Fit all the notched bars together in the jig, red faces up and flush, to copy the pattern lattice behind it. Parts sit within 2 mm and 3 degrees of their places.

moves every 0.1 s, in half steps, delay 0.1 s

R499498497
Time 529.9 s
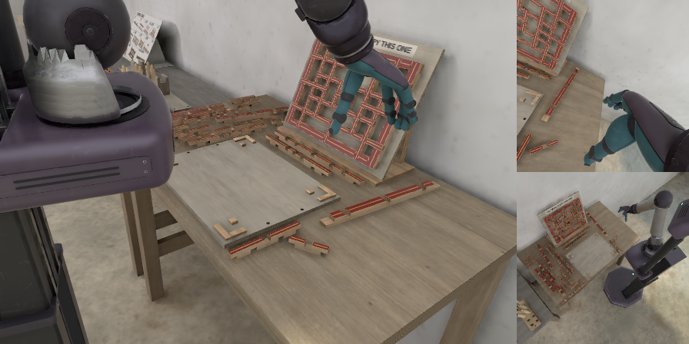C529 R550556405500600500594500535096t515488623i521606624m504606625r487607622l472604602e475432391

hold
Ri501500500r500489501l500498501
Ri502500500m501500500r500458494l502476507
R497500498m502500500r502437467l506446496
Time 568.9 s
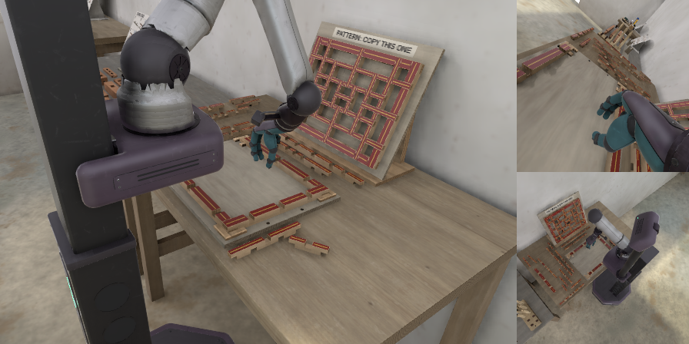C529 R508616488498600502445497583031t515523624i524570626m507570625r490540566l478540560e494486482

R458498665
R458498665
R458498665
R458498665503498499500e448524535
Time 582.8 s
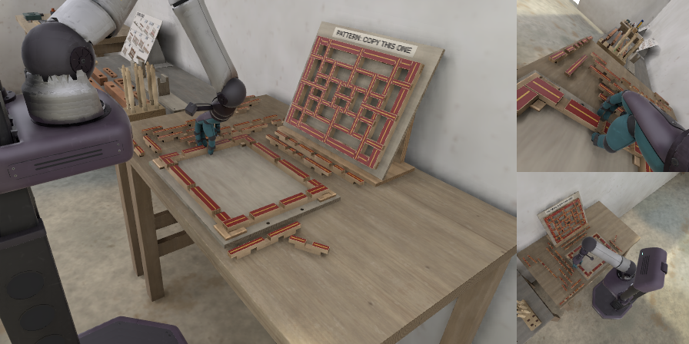C529 R467624517497600503444496583029t515524625i524567626m506568626r490540566l479539560e449494495

R519444550t500505499i500497499m500497499
R532454585t500502500i500500499m500499500
R542472612500498500500i500501500
R547488626m500501500
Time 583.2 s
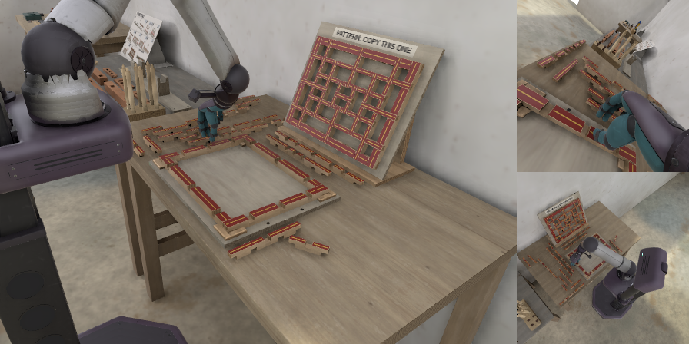C529 R469617524497600503444496583020t515529624i524564625m506565625r490540566l478539560e446491494

R550496633501498498500
R548502629501498498500
R544508620501498498500
R535516599501498498500
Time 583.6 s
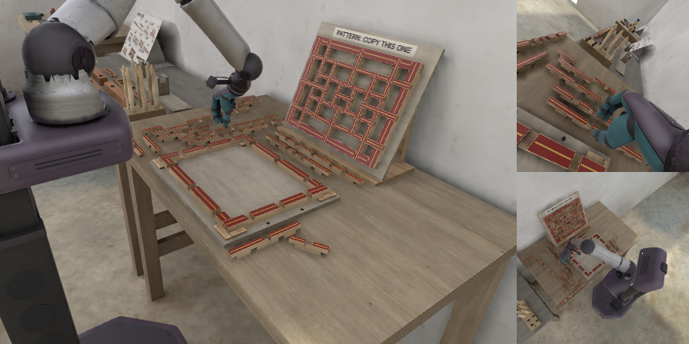C529 R479616548497600502443496582022t515528625i524566625m506566625r490540566l478539560e447502500

R525520572
R516518544
hold
R503504506
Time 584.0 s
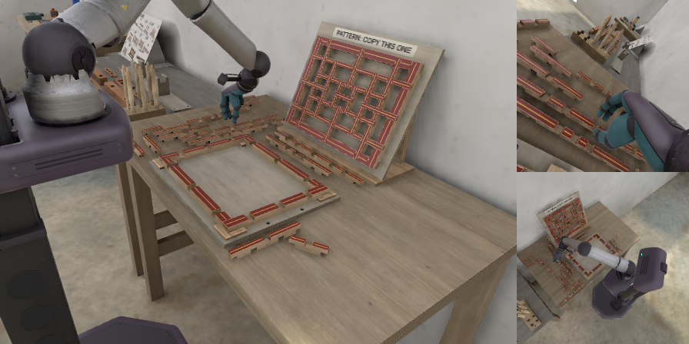C529 R483619561497600502442497581022t515528625i524566625m506566625r490540566l478539560e449510502

hold
R501500498
hold
hold
hold
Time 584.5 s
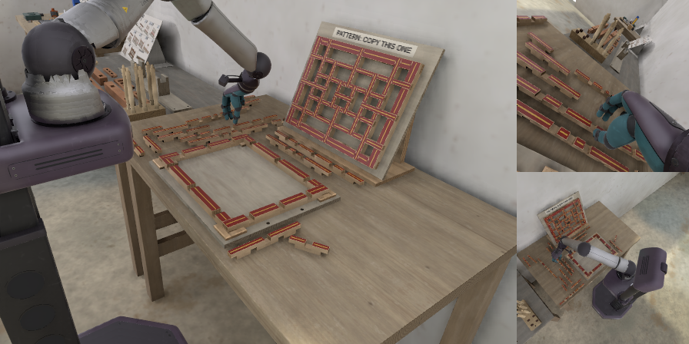C529 R484620561498600503442496582022t515528625i524566625m506566625r490540566l478539560e449511502

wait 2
R498516496
R498534496
R498544496500498500500
R499542497
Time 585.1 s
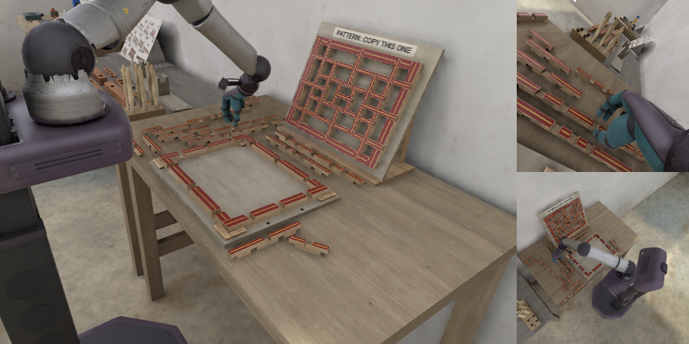C529 R483624561498600503442496581022t515528625i524566625m506566625r490540566l478539560e450514503

R499532497
R499522497
R499512497
Rt500506500i500495500m500495500
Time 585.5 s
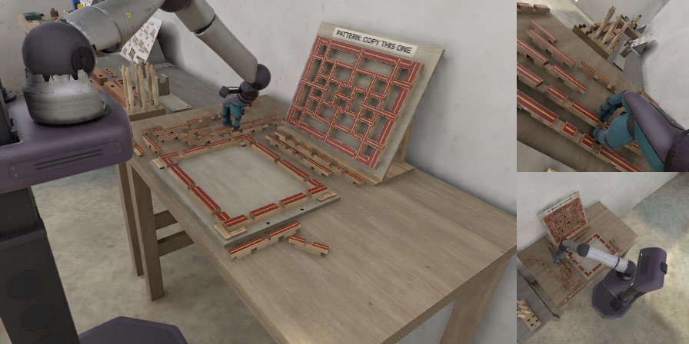C529 R483628561498600503442496581022t516528625i524566625m506566625r490540566l478539560e451517504

hold
R498506496502500501500t499506500i500495500m500495500
Rt499507499i500495500m500495500
R497508498t499508499i500495500m500495500
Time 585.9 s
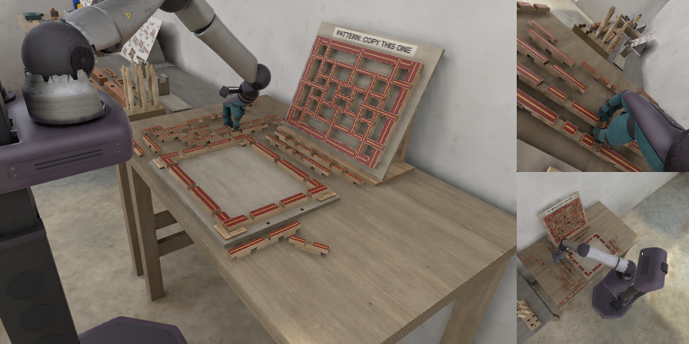C529 R484628561498600503442497581014t516531625i524560626m506559625r490540566l478539560e451517503

Rt499509499i500494500m500495500
Rt499505498i499498499m500499499
Rt500510497i499497498m500497498r500501499l500500499
Rt500515495i499495498m499495497r500500497l501500497
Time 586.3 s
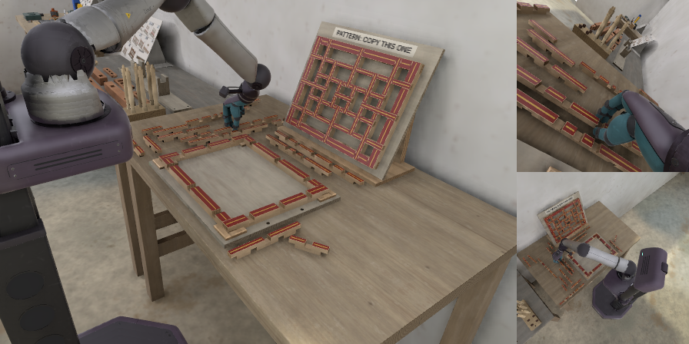C529 R484628561498600503442496581011t516531625i524557625m507557625r490540566l478539560e451517503

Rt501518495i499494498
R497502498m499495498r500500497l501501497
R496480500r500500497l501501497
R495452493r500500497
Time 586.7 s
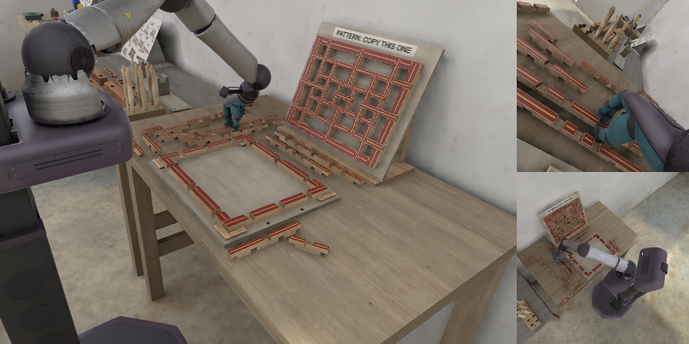C529 R483628561498600503442496581009t516533625i524557626m506557625r490540562l479540556e451517503

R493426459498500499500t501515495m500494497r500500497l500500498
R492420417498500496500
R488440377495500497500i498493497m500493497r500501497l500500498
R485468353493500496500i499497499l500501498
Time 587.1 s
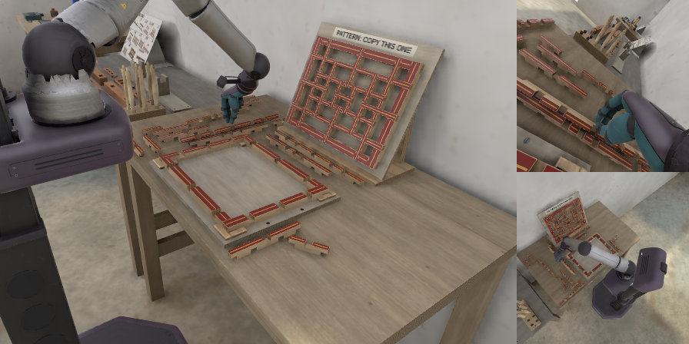C529 R483618553499600502442498581000t516544622i523553624m506553623r490540559l479540554e449507501

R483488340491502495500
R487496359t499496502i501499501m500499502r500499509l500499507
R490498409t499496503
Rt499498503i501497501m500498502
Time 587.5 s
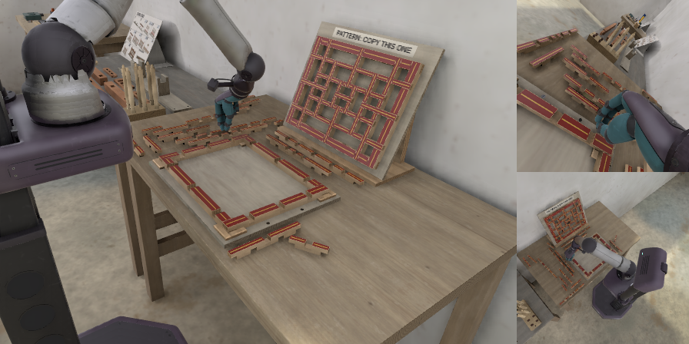C529 R480615528502600499443502582000t515541623i524553625m506552625r491539564l479539558e447493494

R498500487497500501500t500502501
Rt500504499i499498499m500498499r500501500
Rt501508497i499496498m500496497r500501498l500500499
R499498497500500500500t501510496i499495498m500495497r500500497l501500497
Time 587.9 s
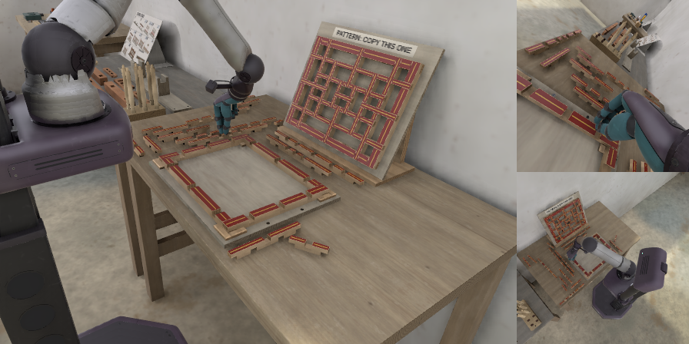C529 R480615526501600498443503582000t515542624i524551625m506550625r490540566l479539559e447493494

Rt500504498i499498499m500498499l501500498
R501498514502500501500t500501500i499500500m500501500
R502498536t500494501i500507501m500508501r499500501l500500501
R504500569503502502500t500488500i502512500m500514501r500500502l500500502
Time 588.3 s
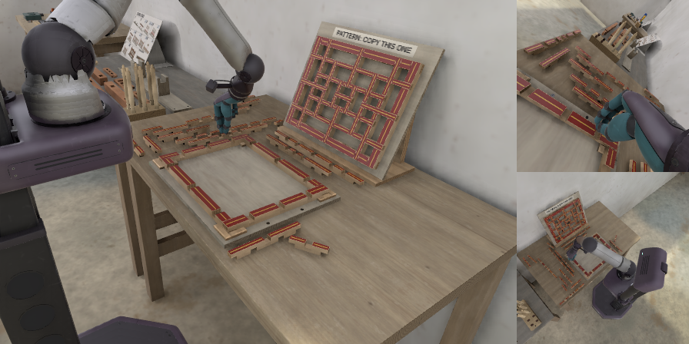C529 R480615528501600498443502582000t515542624i523552625m506551625r491540563l479539557e447493494

R504500597505502503500t500487500i500513501m500513500r500500502
R505506611507504504500i500508500l500500502
R506510614507504504500l500500501
R505516595
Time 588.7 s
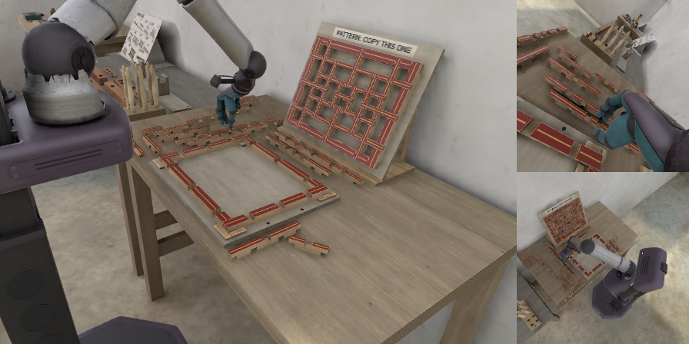C529 R481616546499600501444499583021t515529624i524565626m506565625r490540566l479539560e447500499

R502518568505502503500
R500516539
hold
R501504505
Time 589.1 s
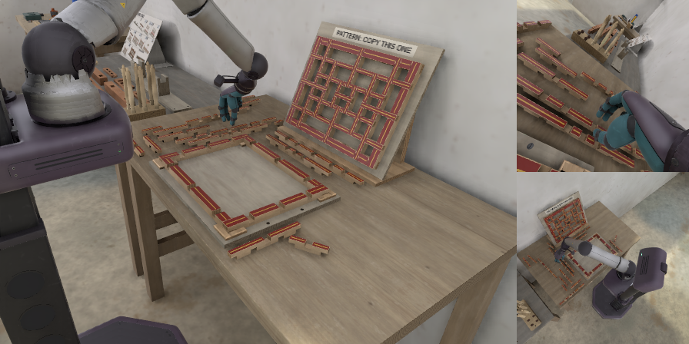C529 R481619556497600502445497583022t515528624i524565625m506566625r490540566l479539560e448506501

hold
hold
R499500497
hold
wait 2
